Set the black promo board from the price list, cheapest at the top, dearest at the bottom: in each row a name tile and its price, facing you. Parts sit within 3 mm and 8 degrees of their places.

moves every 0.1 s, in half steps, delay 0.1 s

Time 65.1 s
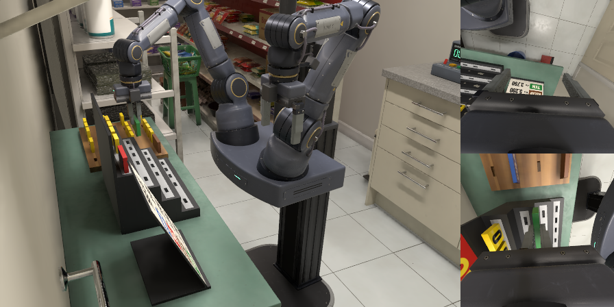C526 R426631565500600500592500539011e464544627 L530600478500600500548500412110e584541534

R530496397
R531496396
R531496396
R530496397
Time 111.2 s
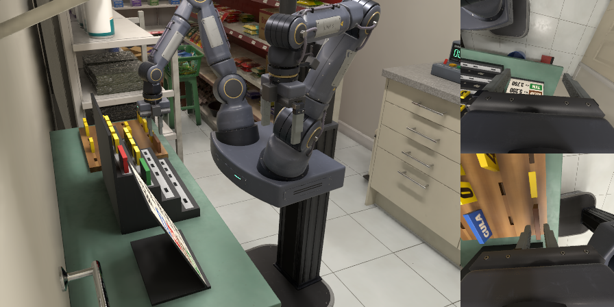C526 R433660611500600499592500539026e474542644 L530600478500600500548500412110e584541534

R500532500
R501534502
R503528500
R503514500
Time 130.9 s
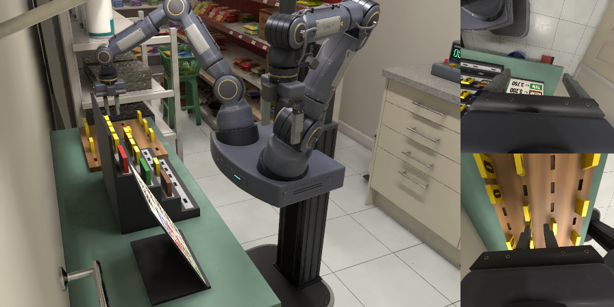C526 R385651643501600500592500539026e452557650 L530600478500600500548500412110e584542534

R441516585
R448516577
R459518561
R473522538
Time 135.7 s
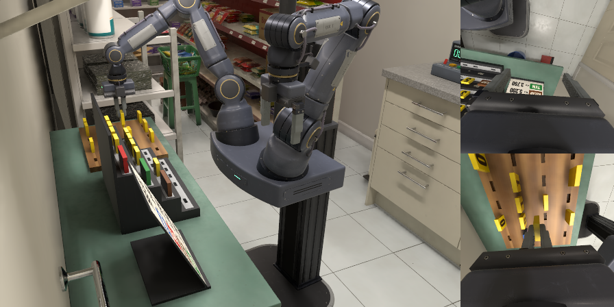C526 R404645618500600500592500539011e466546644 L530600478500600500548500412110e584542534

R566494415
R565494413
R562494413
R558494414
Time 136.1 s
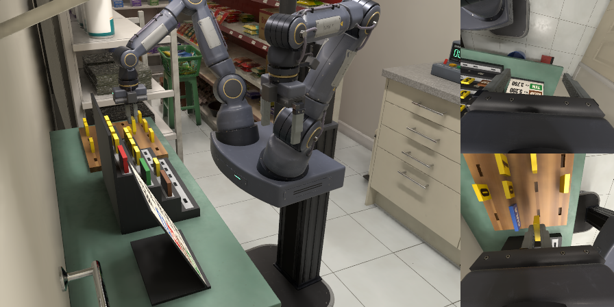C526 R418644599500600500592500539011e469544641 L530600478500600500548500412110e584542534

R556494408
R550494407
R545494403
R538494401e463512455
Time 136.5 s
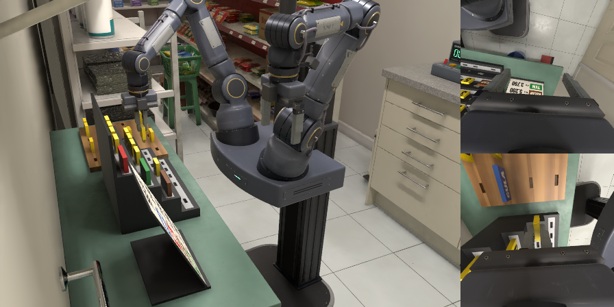C526 R428643581500600500592500539011e466544636 L530600478500600500548500412110e584542534

R535494401
R534496402
R532498413
R526502432
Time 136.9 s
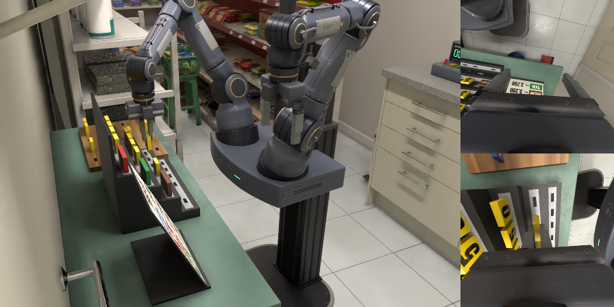C526 R436642559500600500592500539011e459547624 L530600478500600500548500412110e584542534

R515512461
R506520485
R502514499
hold
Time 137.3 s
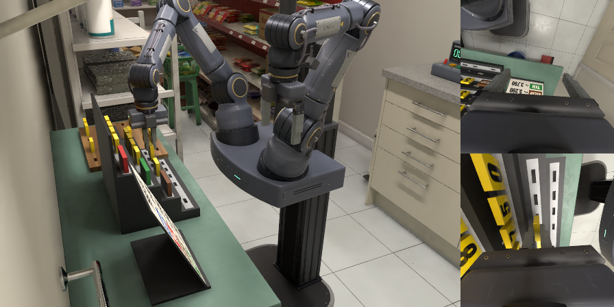C526 R439645549500600500592500539011e455549616 L530600477500600500548500412110e584542534

hold
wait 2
R501500504
R499500506
hold
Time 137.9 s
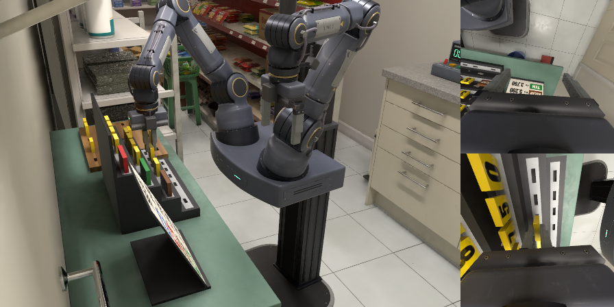C526 R439646549500600500592500539011e455549616 L530600477500600500548500412110e584541534

hold
hold
R502508503
R502518503
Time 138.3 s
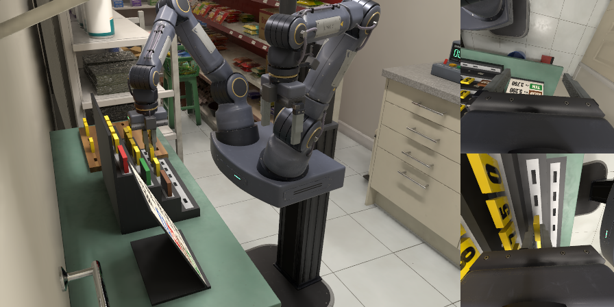C526 R439646550500600500592500539011e455549616 L530600477500600500548500412110e584541534

R501520502
R501518502
R501518502
R501516502
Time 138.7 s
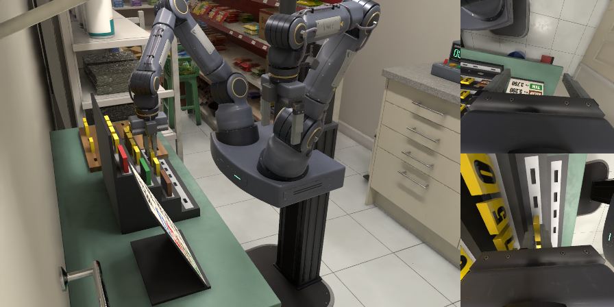C526 R439651550500600500592500539011e454550614 L530600477500600500548500412110e584541534

R501508502
hold
hold
R502500503500500500515
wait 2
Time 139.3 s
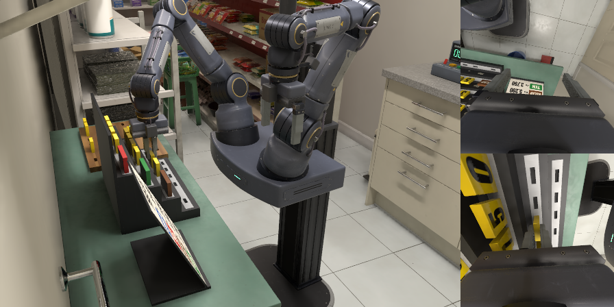C526 R439652550500600500592500539011e453551614 L530600477500600500548500412110e584541534

R501500502
hold
hold
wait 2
R501482502
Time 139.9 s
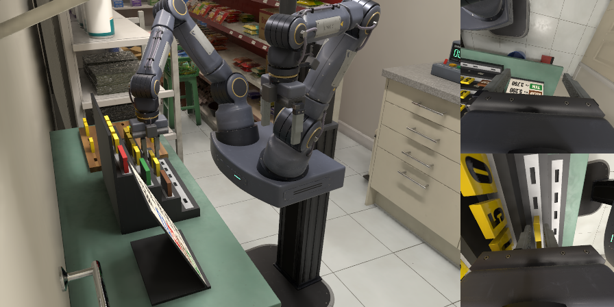C526 R439652550500600500592500539026e453551614 L530600477500600500548500412110e584542534

R499464506
R493456520
R486458541
R474470568
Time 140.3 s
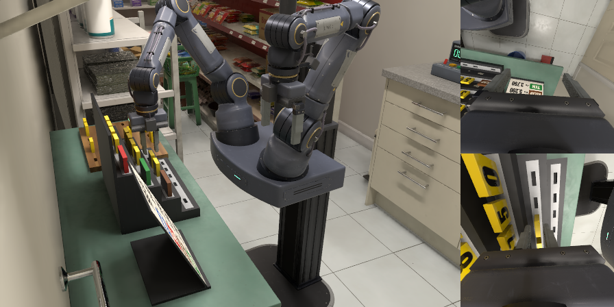C526 R438645552500600500592500539026e457548620 L530600477500600500548500412110e584541534

R465486589
R460496596
R457500595
R452500592
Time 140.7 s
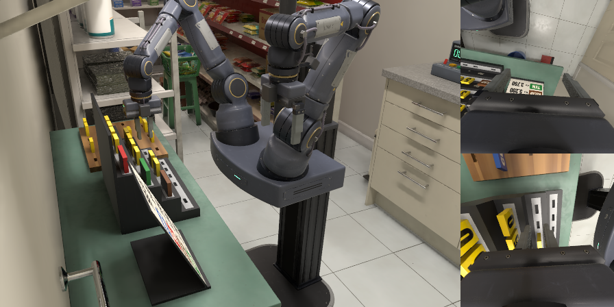C526 R430642571500600500592500539026e462545633 L530600478500600500548500412110e584541534

R441502587
R428510574
R420518560
R413522551
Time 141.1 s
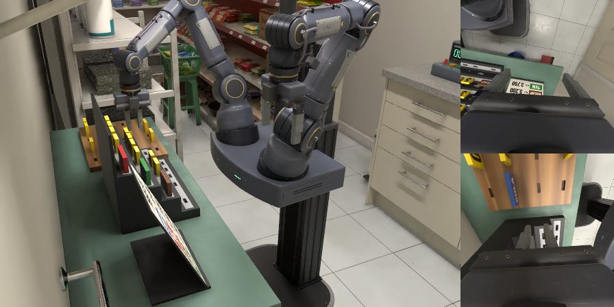C526 R416644589501600500592500539026e461547638 L530600478500600500548500412110e584542534

R408524544501500502500
R407524540
R409524539
R407524540
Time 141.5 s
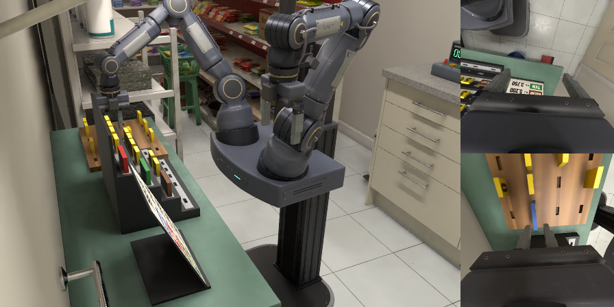C526 R395650599501600500592500539026e450554637 L530600478500600500548500412110e584542534

R412524536
R421524532
R437524526
R464524515
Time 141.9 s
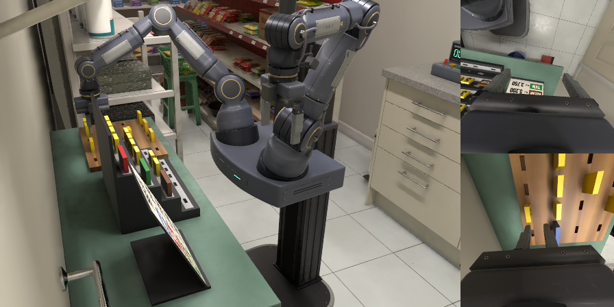C526 R378655605501600500592499539026e441562637 L530600478500600500548500412110e584542534

R489524506
R498514501
hold
hold
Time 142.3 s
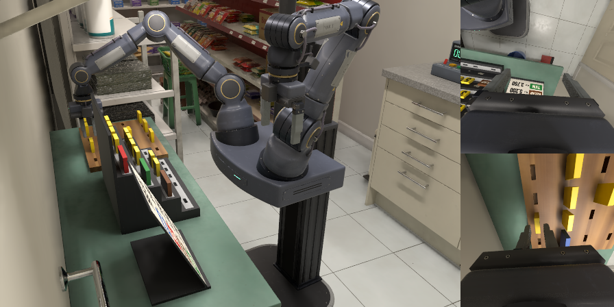C526 R373660608500600500592500539026e437566636 L530600478500600500548500412110e584542534

hold
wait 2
R503498498
hold
hold
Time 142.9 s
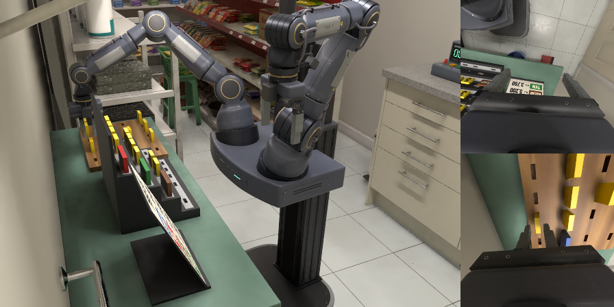C526 R373660607500600500592500539026e437566636 L530600478500600500548500412110e584542534

hold
R503516500
R503532500
R503536500
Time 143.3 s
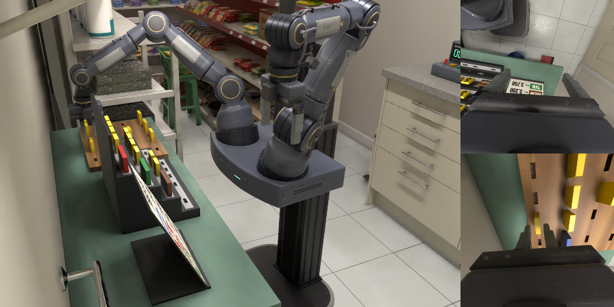C526 R373663607500600500592500539026e436568636 L530600478500600500548500412110e584542534

R501526502
R501514502
hold
R503498500
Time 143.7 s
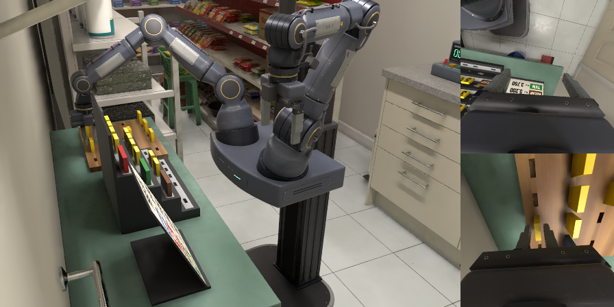C526 R373667607500600500592500539026e435569636 L530600478500600500548500412110e584542534

R503496500500500500474
hold
hold
hold
hold
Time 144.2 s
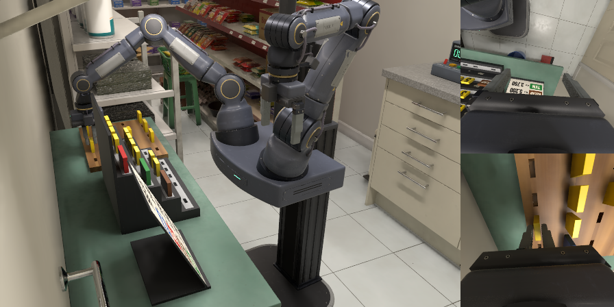C526 R373667607500600500592500539011e435569636 L530600478500600500548500412110e584542534

hold
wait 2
R500482500
R502462499
R504434499
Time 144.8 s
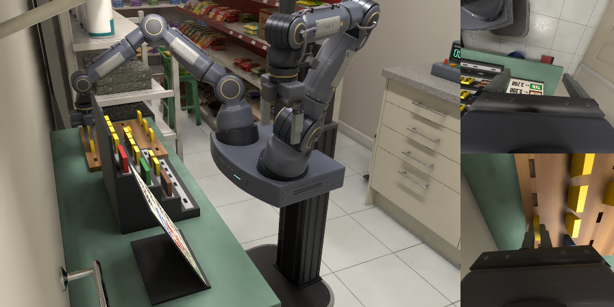C526 R373666607500600500592500539011e435569636 L530600478500600500548500412110e584542534

R509414498
R529420488
R553438480
R575454470
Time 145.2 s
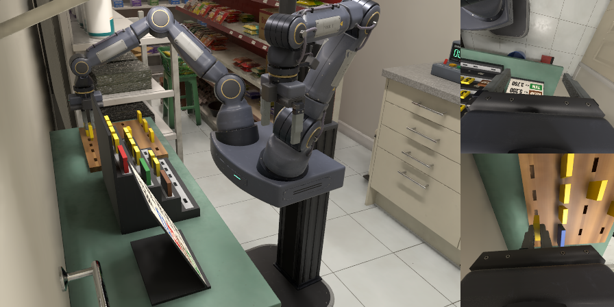C526 R376650606500600500592500539011e442561637 L530600478500600500548500412110e584542534

R587468466
R591474464
R592474463
R594474462
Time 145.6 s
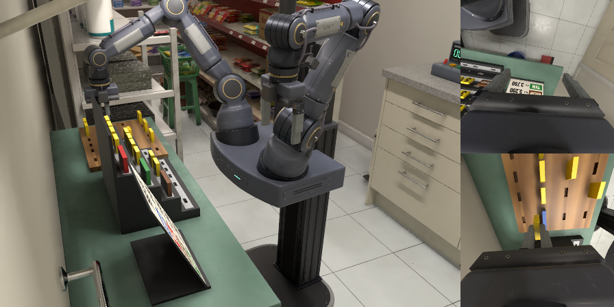C526 R394642599500600500592500539011e454551638 L530600478500600500548500412110e584542534

R594474462
R590476457
R589482448
R576496438
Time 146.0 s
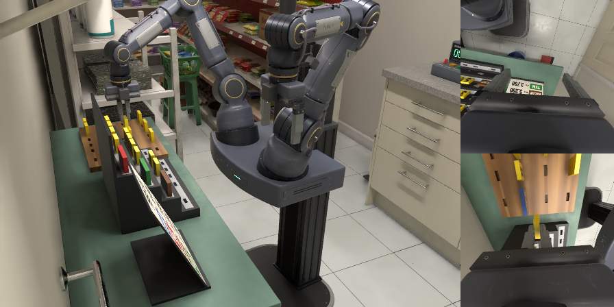C526 R416636588500600500592500539011e467544639 L530600478500600500548500412110e584541534

R567506426
R556516418
R546522415
R535524423
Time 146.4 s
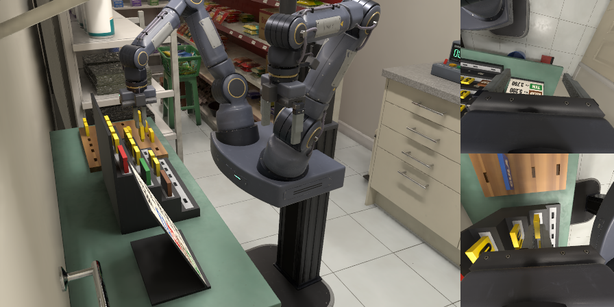C526 R429638574500600501592500539011e465544634 L530600478500600500548500412110e584542534

R528522438
R517522467
R508524487
R502516499
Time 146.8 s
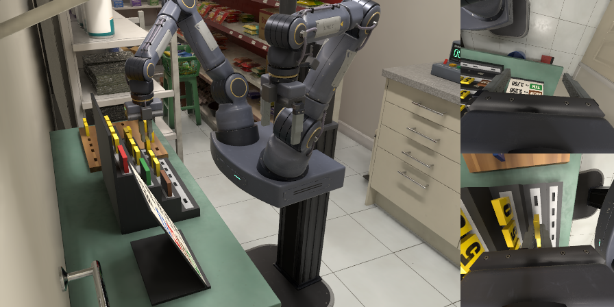C526 R435644560500600500592500539011e458547624 L530600477500600500548500412110e584542534

hold
hold
hold
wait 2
R501498504
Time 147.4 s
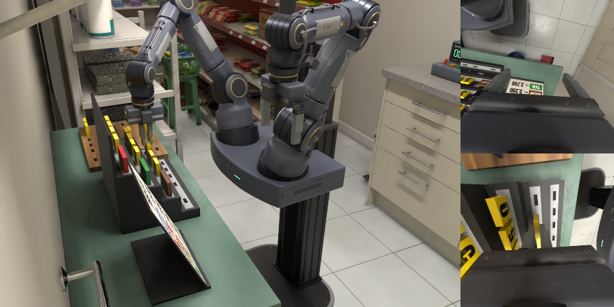C526 R435645560500600500592500539011e458547624 L530600478500600500548500412110e584541534

hold
hold
hold
R501502502
R501504502
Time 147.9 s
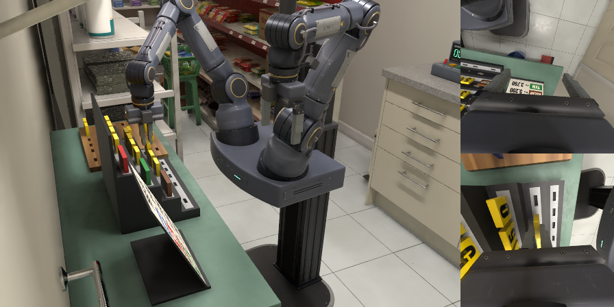C526 R435645561500600500592500539011e458547624 L530600478500600500548500412110e584541534

R501510502e490506500
R501516502
R501518502
R501516502
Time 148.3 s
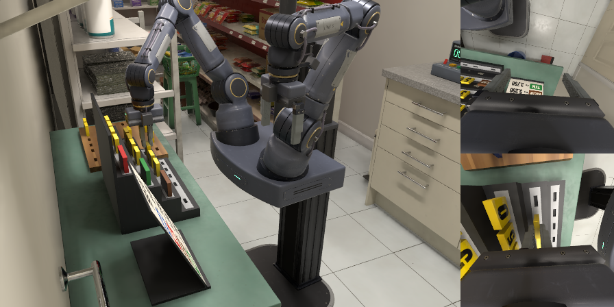C526 R435648561500600500592500539011e456548624 L530600478500600500548500412110e584541534

R501508502
hold
hold
R501498502500500500515
hold
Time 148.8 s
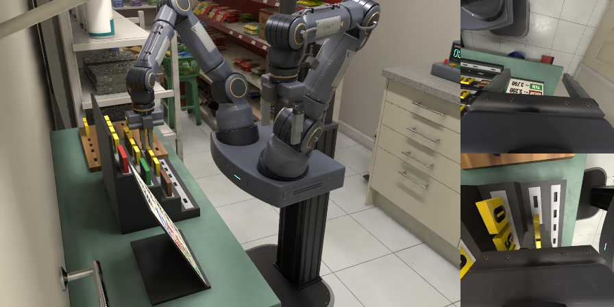C526 R435650561500600500592500539011e455549623 L530600478500600500548500412110e584541534

hold
hold
R501500502
hold
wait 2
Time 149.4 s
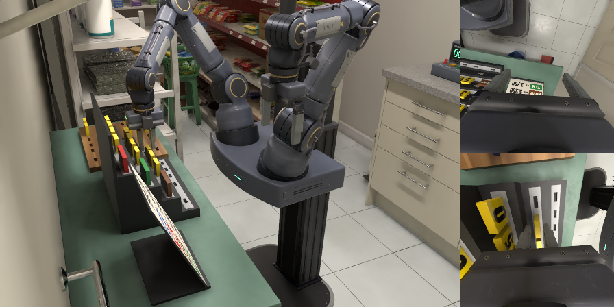C526 R435650561500600500592500539026e455549623 L530600478500600500548500412110e584541534

R502480503
R499464508
R487464532
R476474561
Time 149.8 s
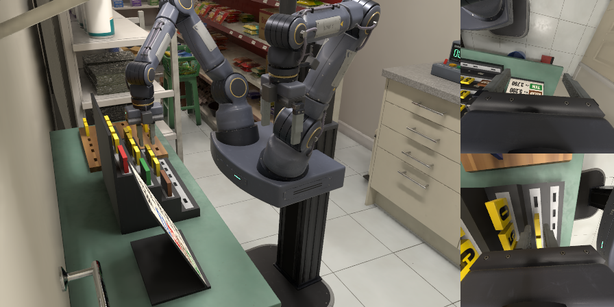C526 R433645564500600500592500539026e458547627 L530600477500600500548500412110e584541534

R464484585
R456494598
R446502598
R439506592
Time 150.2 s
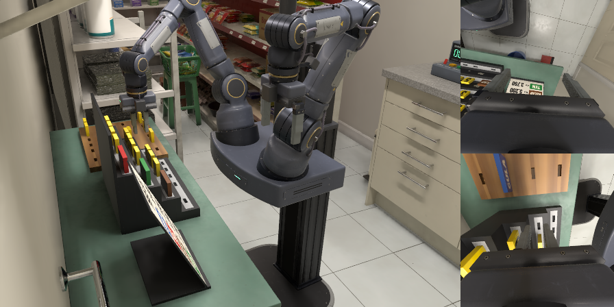C526 R425643581500600500592500539026e463545635 L530600478500600500548500412110e584541534

R431510585
R426514581
R421516578
R418516574
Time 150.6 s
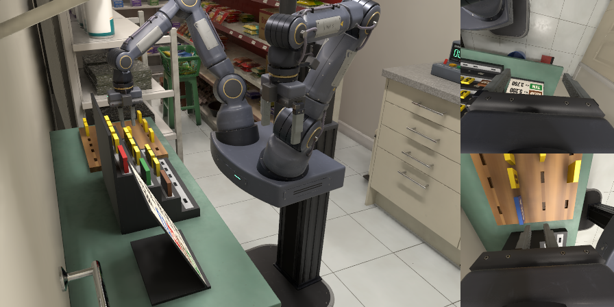C526 R410645599501600500592499539026e463546641 L530600478500600500548500412110e584541534

R417516573
R420514570
R420514570
R418516574
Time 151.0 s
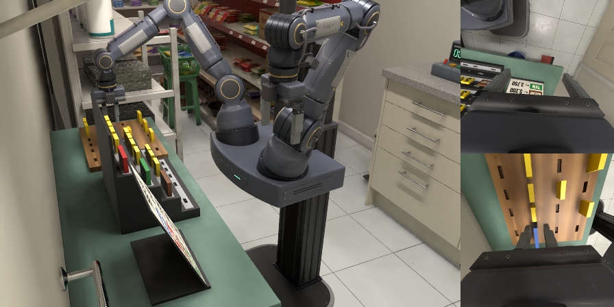C526 R389649617501600500592499539026e452554643 L530600478500600500548500412110e584541534

R420516570
R420514570
R419514572
R424514568
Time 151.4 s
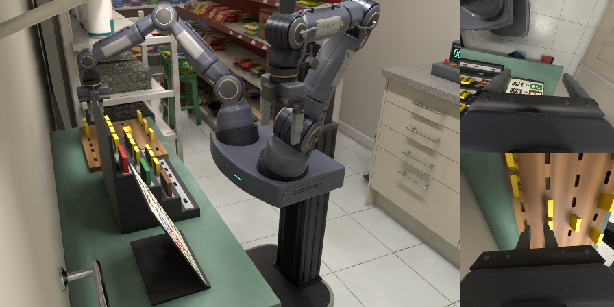C526 R373653631501600500592499539026e444562645 L530600478500600500548500412110e584541534

R432516562
R443516551
R466520531
R488524511
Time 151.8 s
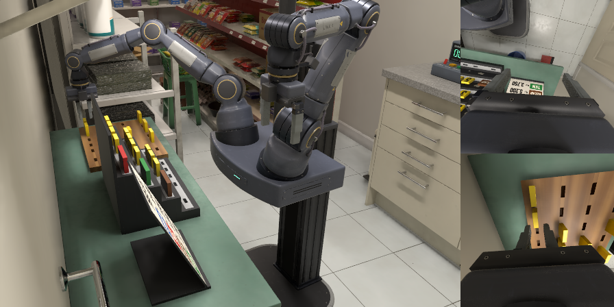C526 R359657644501600500592499539026e434575647 L530600478500600500548500412110e584541534

R498516501
hold
hold
hold
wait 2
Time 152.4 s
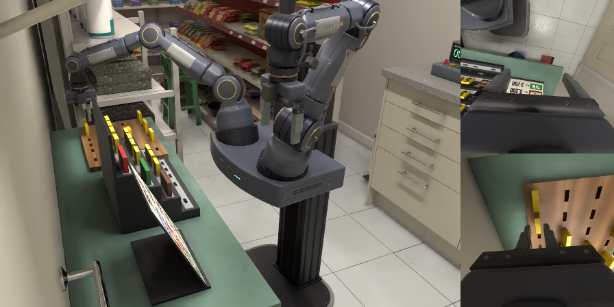C526 R358660644500600500592500539026e432578647 L530600478500600500548500412110e584541534

R504496499
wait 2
R502498499
hold
R502500499
R503516500
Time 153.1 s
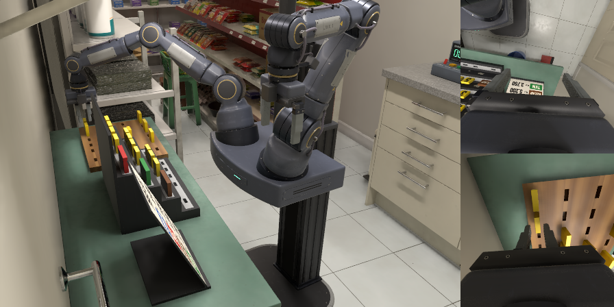C526 R358660644500600500592500539026e433578647 L530600478500600500548500412110e584541534

R503530500
R501534502
R503526500
R502514499
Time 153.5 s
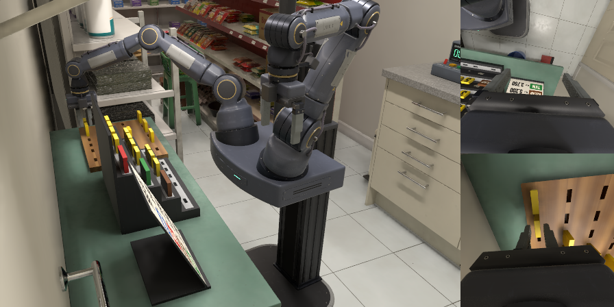C526 R358665644501600500592499539026e431580647 L530600478500600500548500412110e584541534

hold
hold
R503498500500500500474
hold
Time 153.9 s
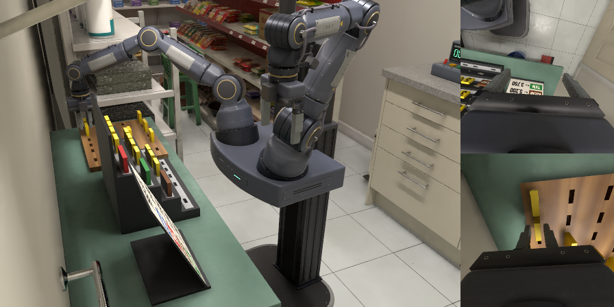C526 R358667644500600500592500539026e431581647 L530600478500600500548500412110e584541534

hold
hold
hold
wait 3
R502478499
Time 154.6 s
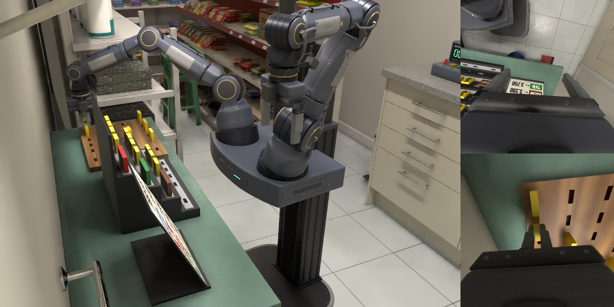C526 R358667644501600500592499539011e431581647 L530600478500600500548500412110e584541534

R502456499
R505426496
R512412493
R532424476
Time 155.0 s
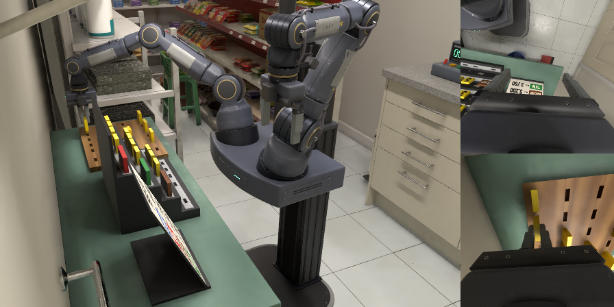C526 R358656643500600500592500539011e434574647 L530600478500600500548500412110e584541534

R553452455
R570474440
R579486432
R586492428
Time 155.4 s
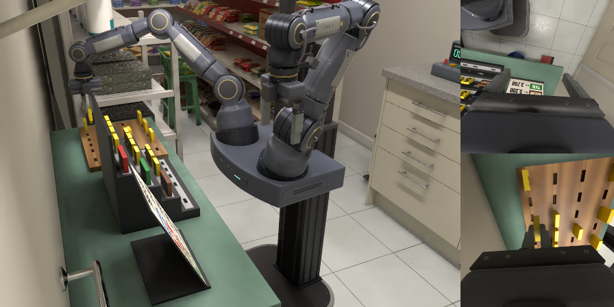C526 R370647633500600500592500539011e445561645 L530600478500600500548500412110e584541534

R584492429
R584492429
R584492429
R584492429
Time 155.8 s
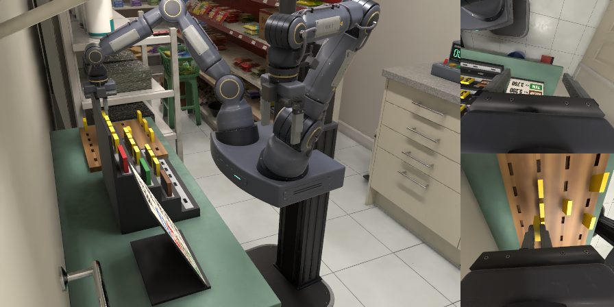C526 R389646617500600500592500539011e455552643 L530600478500600500548500412110e584541534

R582492430
R586492428
R584492429
R581492428
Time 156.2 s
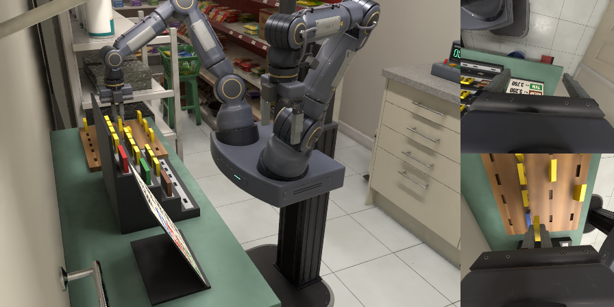C526 R407644601500600500592500539011e463546640 L530600478500600500548500412110e584541534

R577492426
R574492419
R566492415e493500480
R552496420
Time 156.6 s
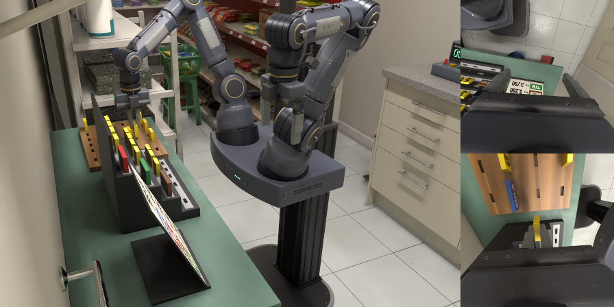C526 R423643584500600500592500539011e464545636 L530600478500600500548500412110e584542534

R536502435
R520512460
R508518484498500501500
R503514498
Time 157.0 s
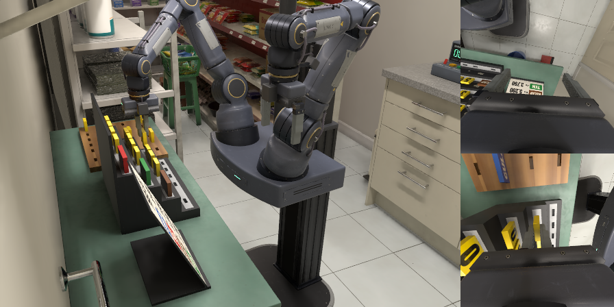C526 R430644572500600501592499539011e461546632 L530600477500600500548500412110e584542534

hold
hold
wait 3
R500500503
hold
